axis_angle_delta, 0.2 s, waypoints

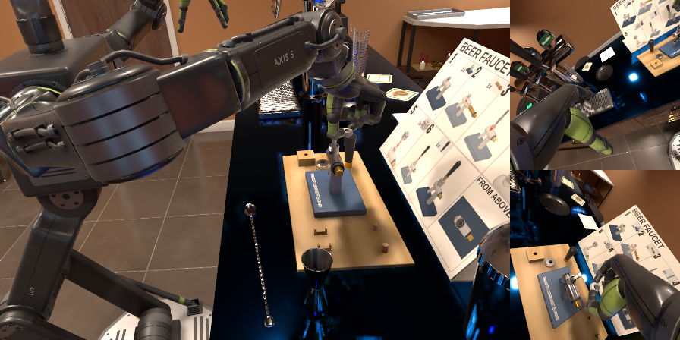R 559 -195 1107, 1 1 -100, 87 49 1, 9, tips 18 28 107, 18 58 109, 6 45 65, -10 42 58, -22 41 52. L 322 261 1250, 0 0 -100, -100 0 0, 96, tips 15 12 123, 21 -106 124, 4 -106 125, -13 -107 122, -28 -104 102. Base. Camera 329 -750 1406, 8 85 -53, 99 -14 -8

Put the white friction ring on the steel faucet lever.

right position: -0.6 2.8 1.1; rotation: 0.41 0.77 0.50 0.2; gripper: 0.0; thumb: 0.0 0.2 -0.1; index: 0.1 -0.5 -0.2; middle: 0.0 0.0 0.1; ring: 0.0 0.0 0.0; little: 0.1 -0.1 0.1
left position: 0.0 0.0 0.0; rotation: 0.04 -0.99 -0.15 0.1; middle: 0.0 0.0 0.0
base: 0.0 0.0 0.0
